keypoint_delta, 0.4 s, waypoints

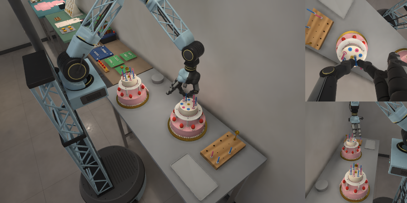R 137 763 843, -7 100 3, -91 -7 41, 2, tips 0 -14 175, 30 102 174, 0 11 178, -30 101 174. Camera 1075, -5 69 72, 100 8 0

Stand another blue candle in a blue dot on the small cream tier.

R482521526493499503501500499t500508496i500506496m500487494r500500500
